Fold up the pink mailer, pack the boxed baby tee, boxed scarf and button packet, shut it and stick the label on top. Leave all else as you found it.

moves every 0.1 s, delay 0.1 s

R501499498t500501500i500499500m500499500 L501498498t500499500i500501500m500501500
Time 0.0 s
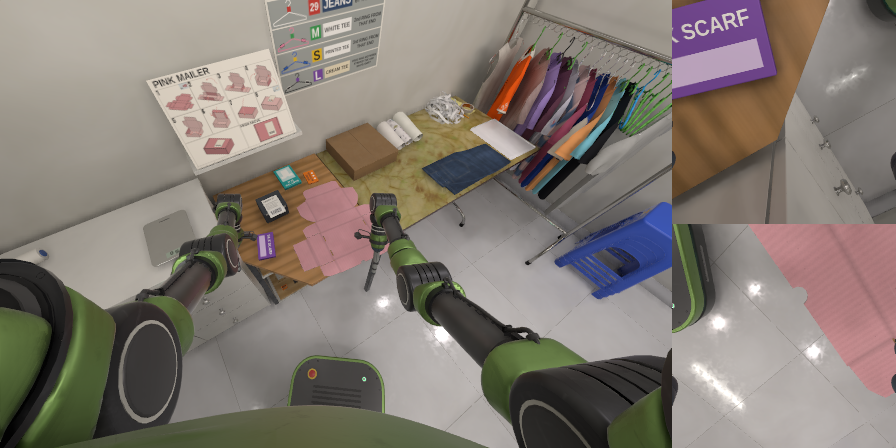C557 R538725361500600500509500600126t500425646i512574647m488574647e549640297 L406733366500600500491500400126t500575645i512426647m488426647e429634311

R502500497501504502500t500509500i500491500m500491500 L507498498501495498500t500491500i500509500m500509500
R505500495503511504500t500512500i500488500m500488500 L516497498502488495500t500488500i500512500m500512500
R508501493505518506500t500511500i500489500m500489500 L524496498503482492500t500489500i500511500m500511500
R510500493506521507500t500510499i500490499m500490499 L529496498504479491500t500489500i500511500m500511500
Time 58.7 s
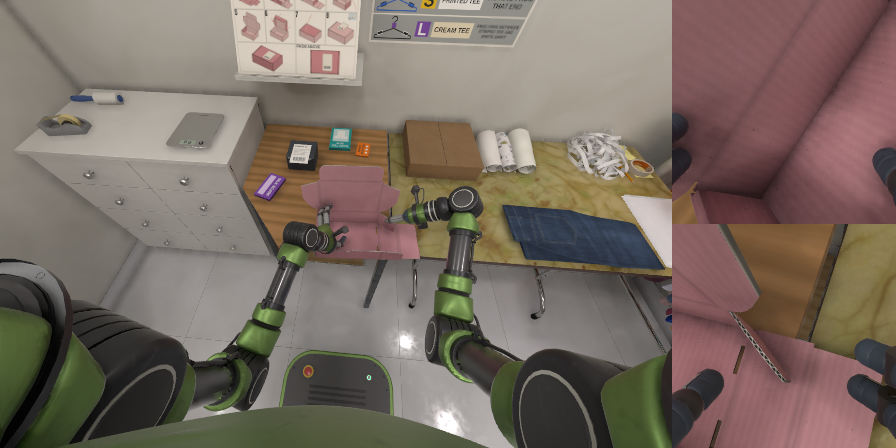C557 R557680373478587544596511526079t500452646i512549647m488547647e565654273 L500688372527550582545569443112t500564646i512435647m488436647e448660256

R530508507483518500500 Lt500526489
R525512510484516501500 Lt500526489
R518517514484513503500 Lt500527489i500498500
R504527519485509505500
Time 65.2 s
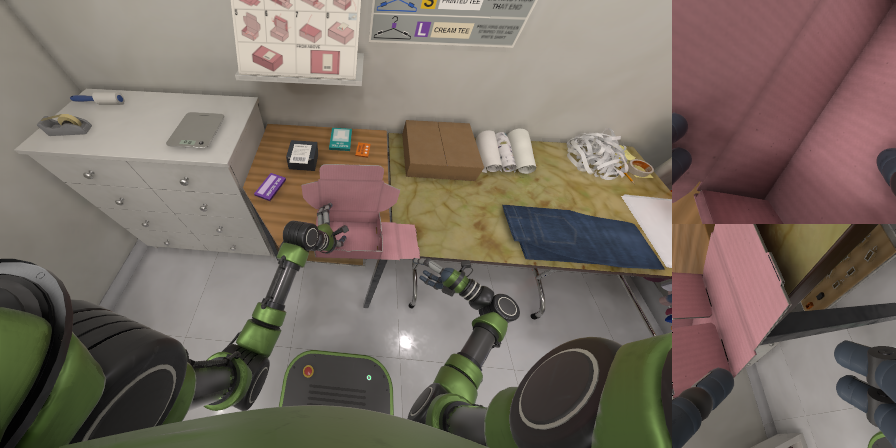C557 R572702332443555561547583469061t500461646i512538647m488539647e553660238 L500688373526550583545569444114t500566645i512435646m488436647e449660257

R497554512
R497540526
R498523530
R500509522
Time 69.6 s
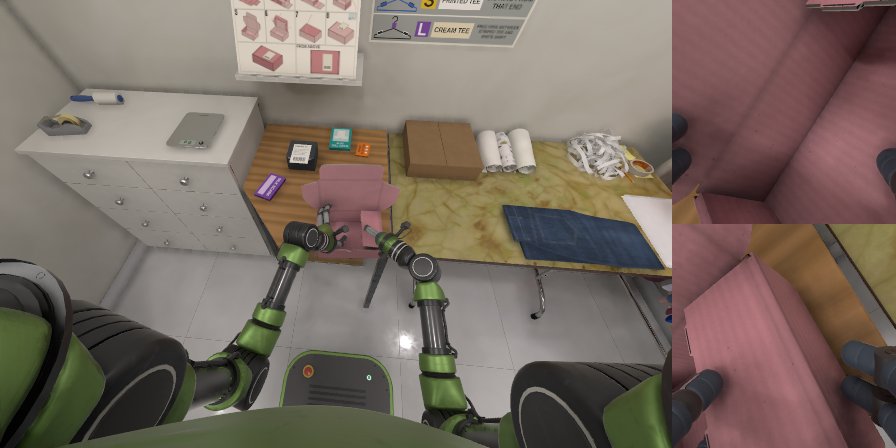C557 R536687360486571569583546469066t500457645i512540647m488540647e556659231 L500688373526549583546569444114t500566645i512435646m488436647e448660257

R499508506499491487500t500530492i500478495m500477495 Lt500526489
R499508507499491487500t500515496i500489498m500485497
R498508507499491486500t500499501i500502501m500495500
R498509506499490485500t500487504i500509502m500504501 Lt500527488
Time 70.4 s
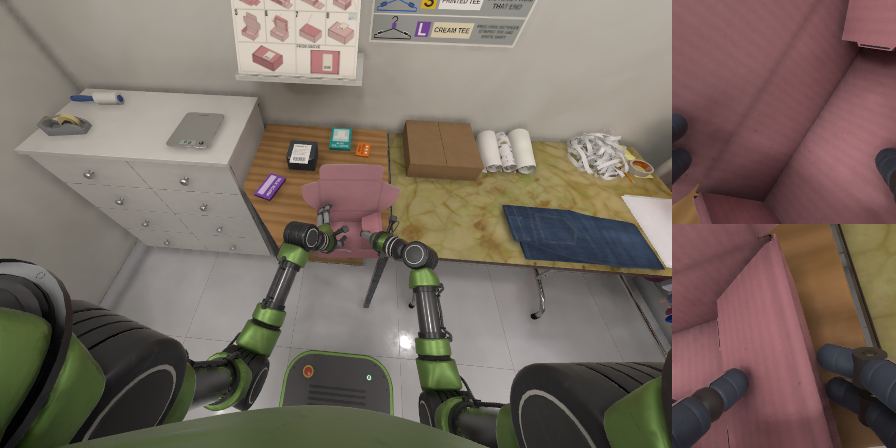C557 R535692363496575566598516488043t500470644i512528645m488533646e557660239 L500688373527549583546569444113t500566646i512435646m488436647e449660256

R502509504498487484500
R503509505498485484500t500504500i500497500
R504508507497483484500t500504500i500497500m500497500 Lt500528487
R505509508497482484500i500497500m500497500
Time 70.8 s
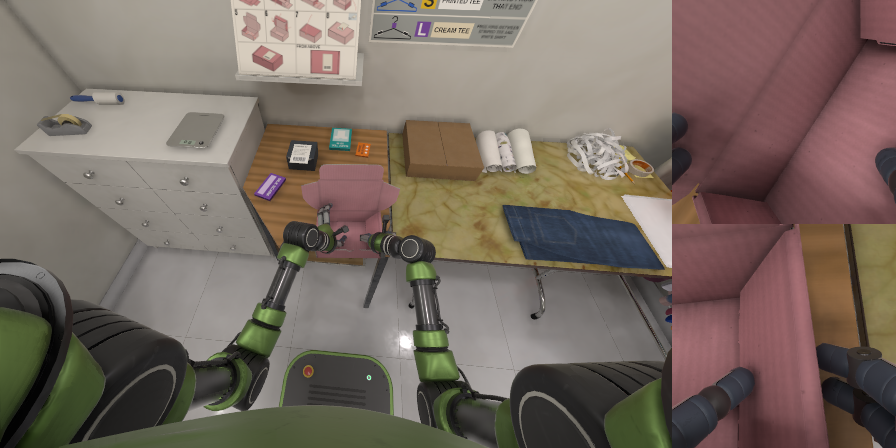C557 R536694364500576564600499501036t500474645i512525646m488529646e556660242 L500688373526549583546569444113t500566646i512435646m488436647e449660256

R505506508497484487500t500504500i500496500m500497500
R504505506t500505499i500496499m500496500
R503503504t500506499i500495499m500496500
R503502503t500507498i500494499m500495499
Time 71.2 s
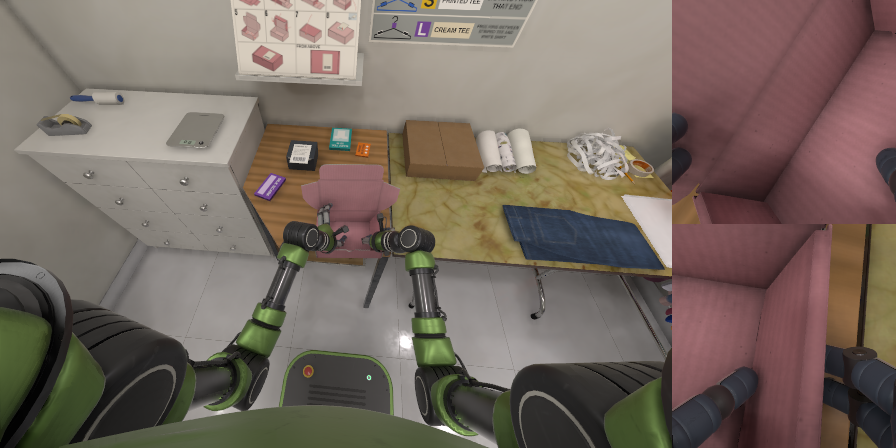C557 R537696366500578562597484520030t500477644i512523646m488525646e556660249 L500688373526549583546569444114t500566646i512435646m488436647e449660256

Rt500508498i500494499m500496499
R504502503t500509498i500493499m500496499
Rt500510497m500496499
R504502503t500511497i500492498
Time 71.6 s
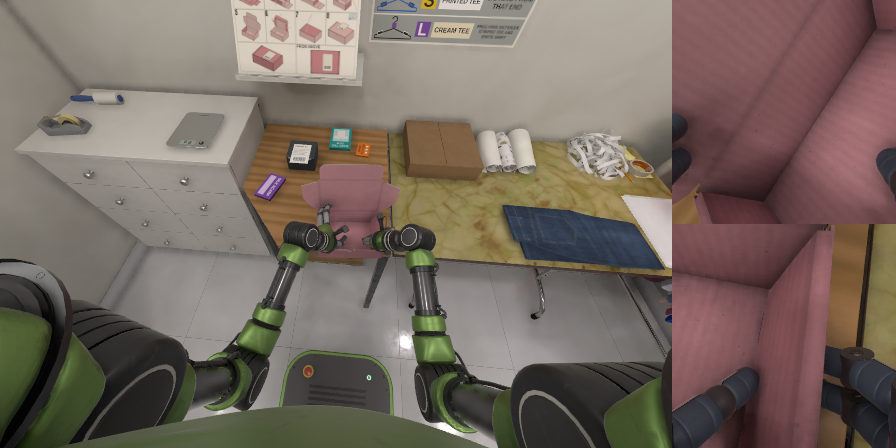C557 R538696366500579562597484521027t500477644i512521646m488521645e557659250 L500688373526549583546569444114t500566646i512435646m488436647e449660257

R504502503t500511497m500497499
R504501503t500512497i500492498
R505500503t500513496i500492498m500497500
R505499503t500514496i500491498m500497500 Lt500527487
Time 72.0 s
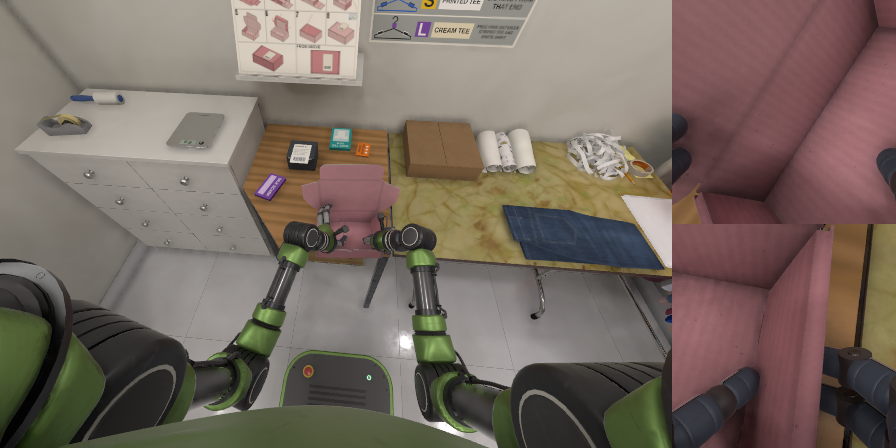C557 R538696366500579562597484521024t500478644i512520645m488517644e557659250 L500688373526549583546569445114t500566646i512435646m488436647e449660257

R505498503t500515495
R506497503i500491497m500498499
Rt500516494i500490497m500498499
Rt500519493i500488496m500496498 Lm500499500
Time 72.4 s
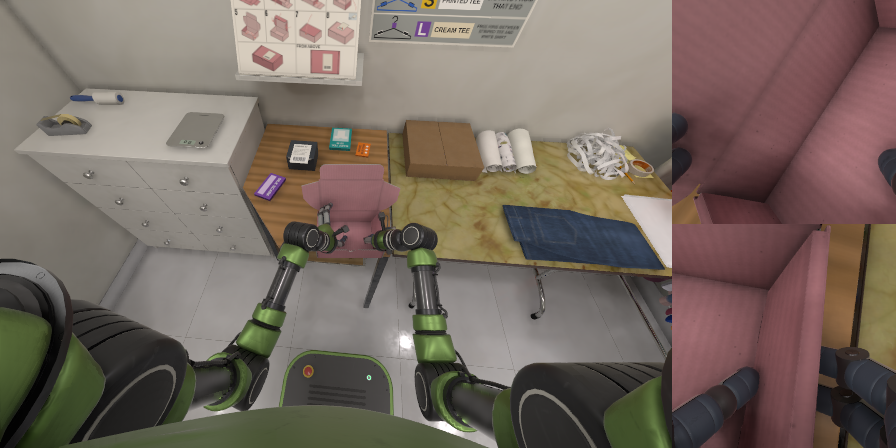C557 R539696366500579561597484521022t500478644i512519646m488515643e557659250 L500688373526549583547569445115t500567645i512435646m488436647e449660256

Rt500520493m500496499
Rt500521492i500488496m500496499 Lm500498499
Rt500521492i500488496
Rt500521492i500486496m500495499 Lt500525488
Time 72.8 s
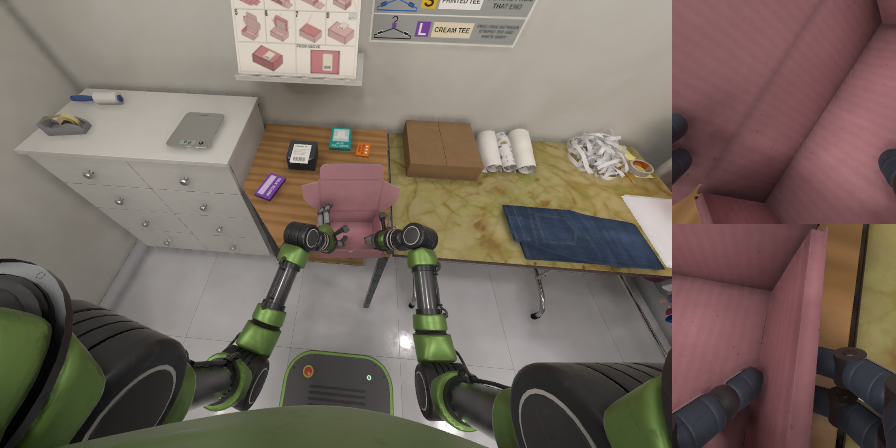C557 R539696366500579561597484521015t500482643i512517645m488512643e557659250 L500688373526549583547569445115t500567645i512435646m488436647e449660256

Ri500485495m500494498
Rt500518492i500484494m500493497 Lt500525489
Rt500517493i500483494m500492497
Rt500515494i500482493m500491497
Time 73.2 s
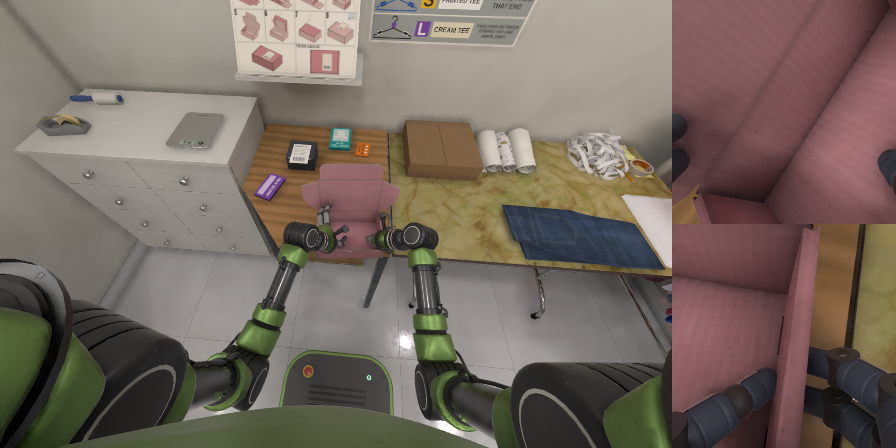C557 R539696366500579562597484520005t500489642i512514645m488509642e556659250 L500688373526549583547569445115t500567645i512435646m488435646e448660256

Rt500516493 Lm500499500
R500498501500500499500t500517492i500481492m500490496
R500501501500500496500t500515494i500483493m500492497 Li500500501
R499503501500500492500t500512495i500485494m500495498 Lt500525490
R499506501500499489500t500510497i500487495m500497499
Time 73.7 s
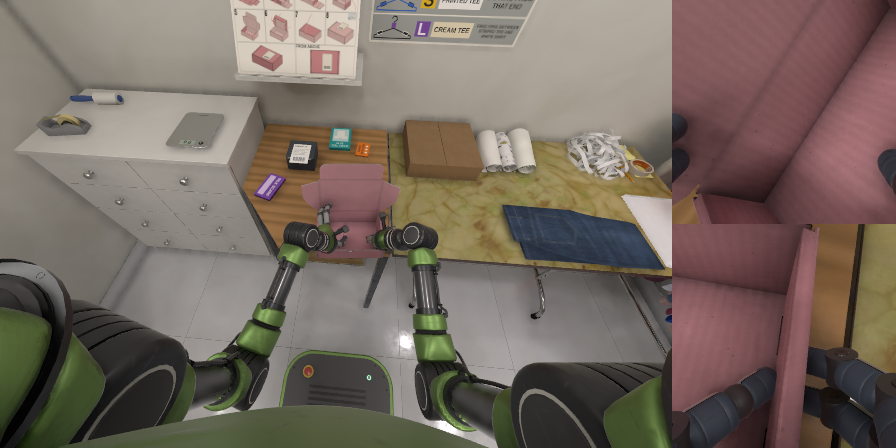C557 R539696366502579561596482520005t500489642i512513646m488508643e556659250 L500688373526549583547569445115t500567645i512435646m488435646e448660256

R499507501500499489500t500508497i500488495m500498499 Lt500524490
R499507501500500492500t500507498i500489496 Lt500524490m500501500
R500507501i500488496m500499500
R500507501499500498500t500505499
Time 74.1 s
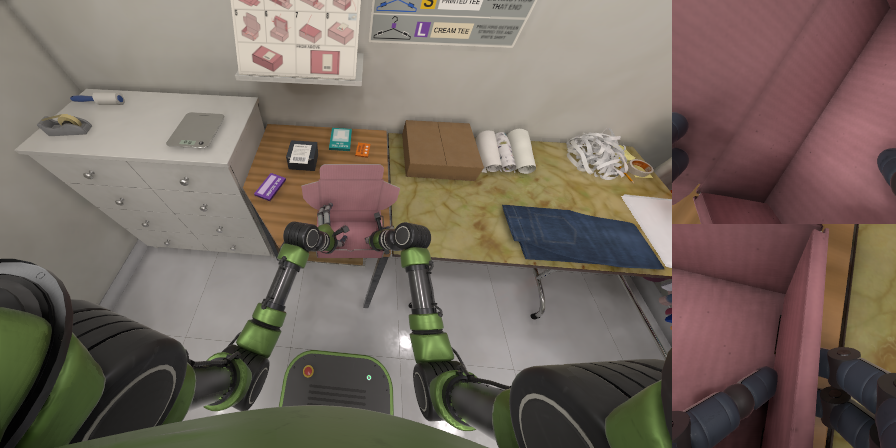C557 R539696367510578562594471520006t500489643i512515646m488509643e556659251 L500688373526549583547569445115t500567645i512435647m488435646e448660257

hold
hold
Rt500505499i500488496 Li500500499
R500501501500500500500
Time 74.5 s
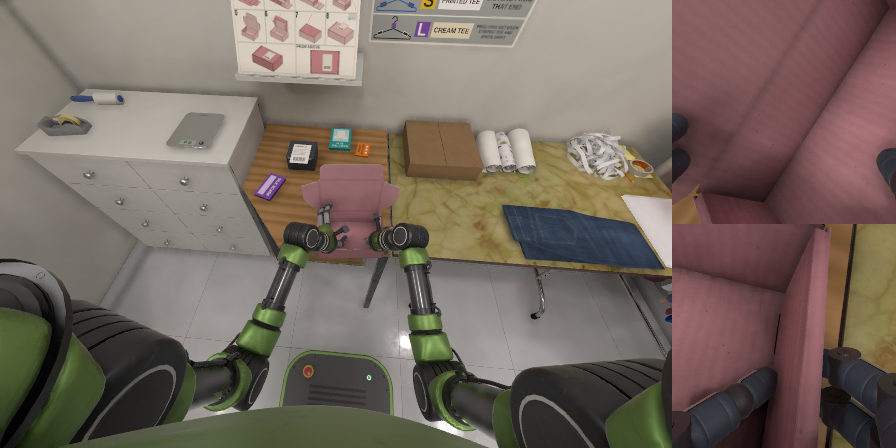C557 R539697367511578562594471520006t500489643i512515646m488509643e556659251 L500688373526549583547569445114t500566646i512435647m488435646e448660257

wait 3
R500500501
hold
R500501501t500506498i500487495m500498499 Li500500501
hold
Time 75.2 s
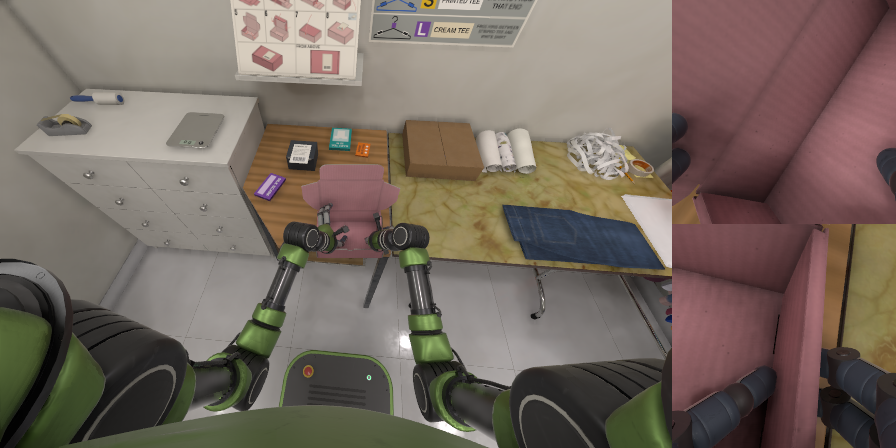C557 R539696366511578562594471520007t500488644i512515646m488509643e556659250 L500688373526549583547569445114t500566646i512435646m488435646e448660256

hold
R500500501
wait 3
Rt500504499i500492498m500499500
Rt500501500i500499500m500499500
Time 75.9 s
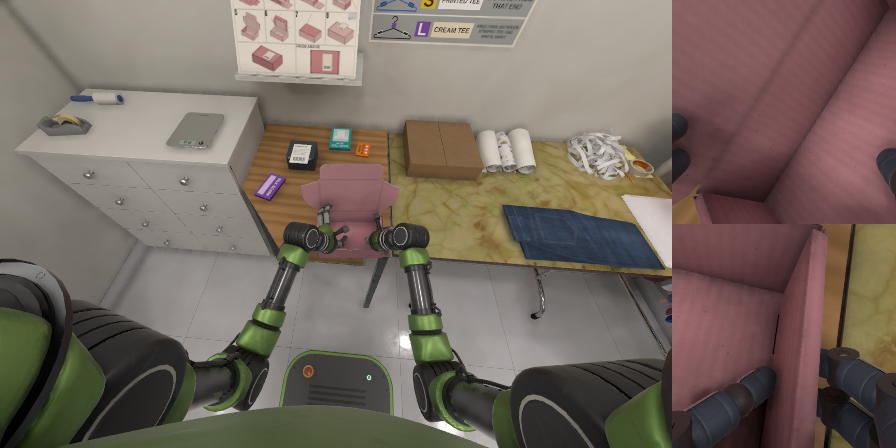C557 R539696366511578562594471519007t500488644i512515646m488509643e556659250 L500688373526549583547569445114t500566646i512435647m488435646e448660256

Rt500499500i500501500m500501500 Lt500524490
Rt500497500i500502500m500503500
R500501501t500496500i500503499m500504500
Rt500493500i500506500m500508501
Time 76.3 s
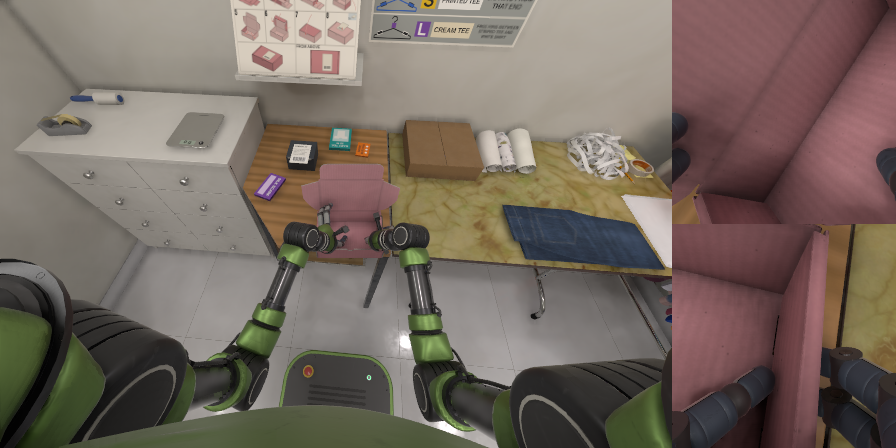C557 R539696366511578562594471520011t500486644i512517647m488510643e556659250 L500688373526549583547569445114t500566646i512435647m488435646e448660256

Rt500483501i500515500m500518503
Rt500483501i500515500m500519503
Ri500511500m500515502 Lt500524489
Rm500508501 Li500500499
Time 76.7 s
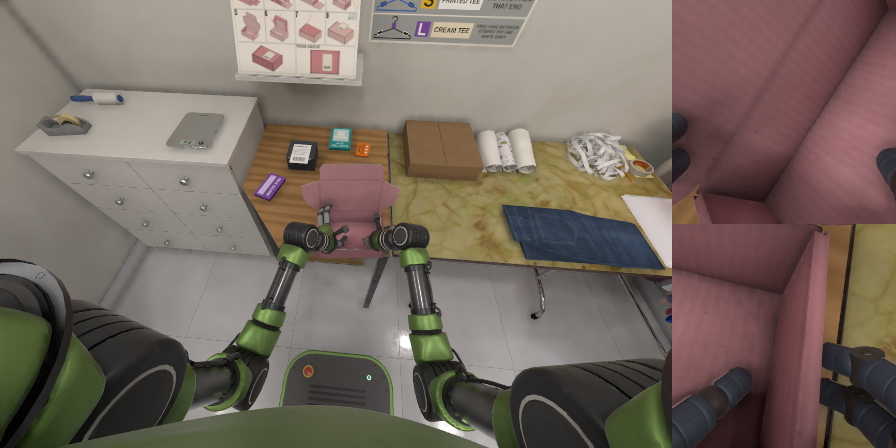C557 R539696366511578562594471520045t500468645i512531647m488529646e556659250 L500688373527549583547569445114t500566646i512435647m488435646e448660256

Rm500504500
hold
hold
Rt500499500m500501500
R500497500498502500500 Li500500501
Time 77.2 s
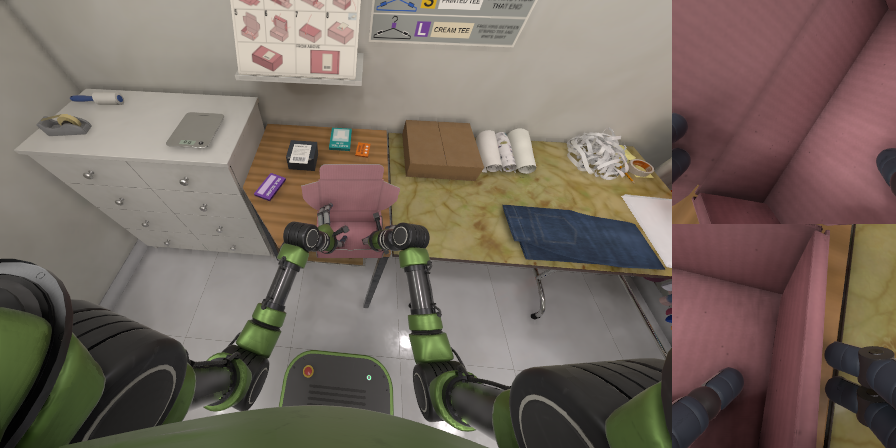C557 R539696366511578562594471520049t500467645i512533647m488532646e556659250 L500688373527549583547569444114t500566645i512435646m488435646e448660256

R500487501494505501500
R500477502491509502500
R501468502489512503500
R505465501488514503500
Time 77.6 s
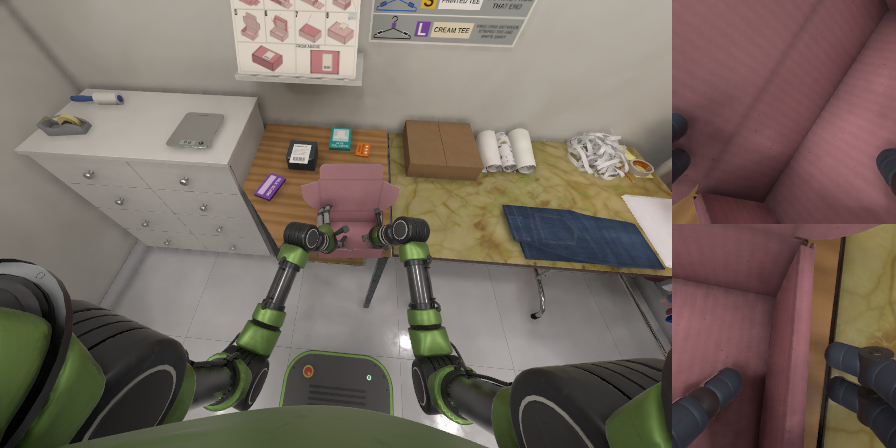C557 R540690366514583554595474514050t500466645i512533647m488533646e555659255 L500688373526549583547569445114t500566645i512435647m488435646e448660256

R512465499488514503500
R518472498489513503500
R520483497491510503500
R516495498494507502500
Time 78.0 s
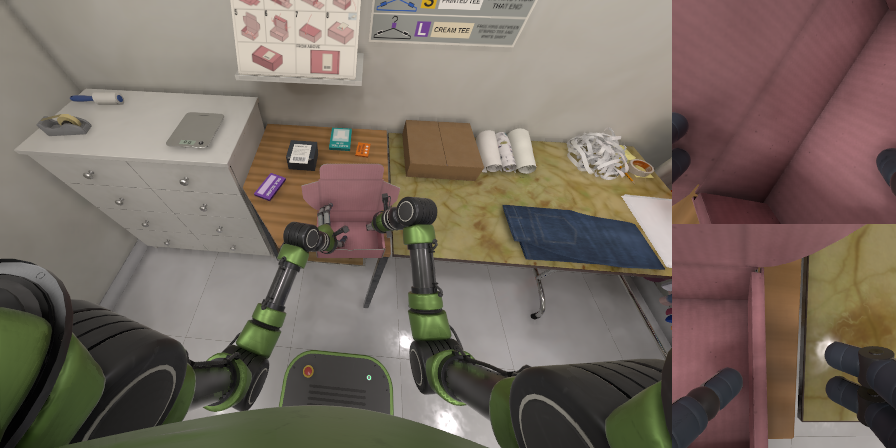C557 R544680366518589541598479503050t500466645i512533647m488533646e555657263 L500688373526549583547569445114t500566645i512435647m488435646e448660256

R510506499496504501500
R504512500
R501515500
R502517500 Li500500499
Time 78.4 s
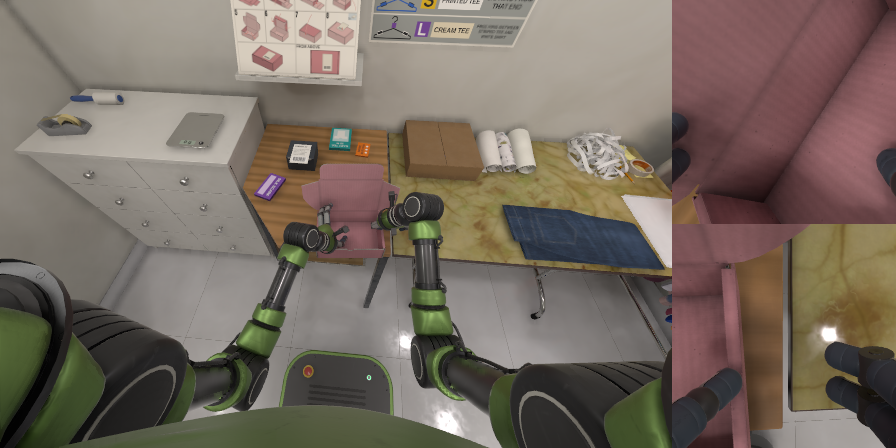C557 R547681365518591538598480500049t500466645i512533647m488533646e556657264 L500688373526549583547569445114t500566645i512435647m488435646e448660256

R502516500t500499501
R505510500498500501500t500490502i500507500m500507500 Lt500524490
R510499501495500507500t500479502i500515500m500515500 Li500499500
R516491504492499514500t500476501
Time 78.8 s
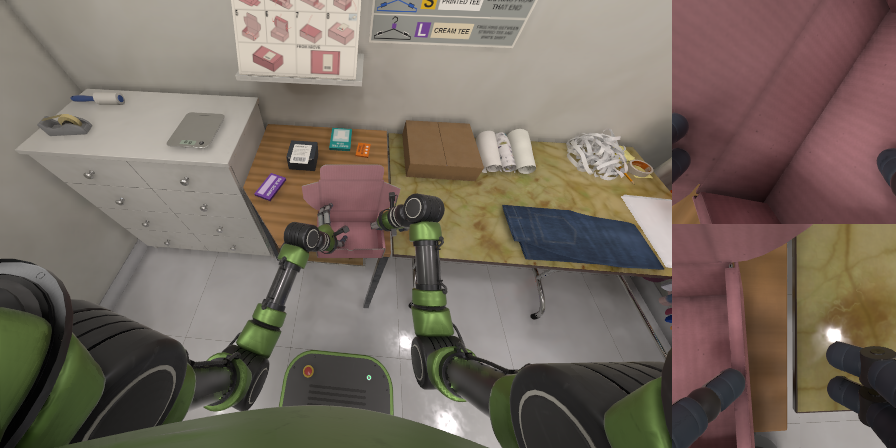C557 R547682366514592537599485500057t500464645i512538647m488538647e557657264 L500688373526548583547569445114t500566645i512435646m488435646e449660257

R521488510491499518500t500477500m500510500
R525489516491499521500t500492500
R529495520491499522500t500503500
R532500523491499522500t500507500
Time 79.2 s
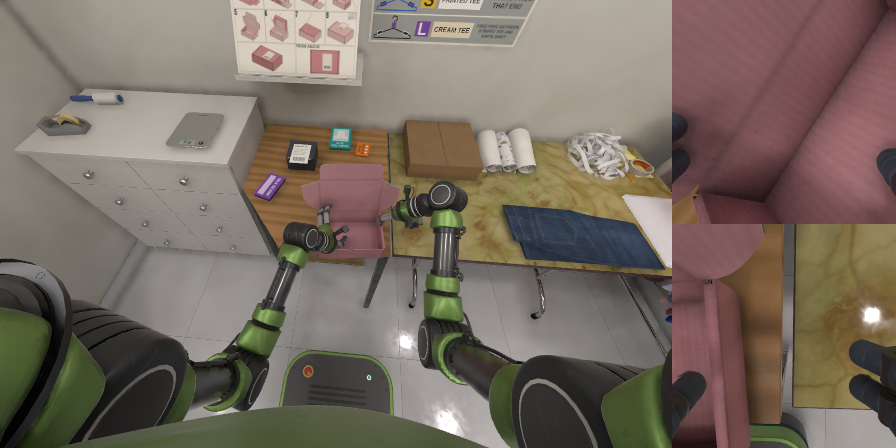C557 R553679368495596529600504501087t500443645i512547647m488547647e560655271 L500688373526549583547569445114t500566645i512435646m488435646e448660256

R534503524491499522500t500506500
R533504526491499522500 Lt500524491
R530504530491499522500 Li500500501
R523504534491498520500t500501500
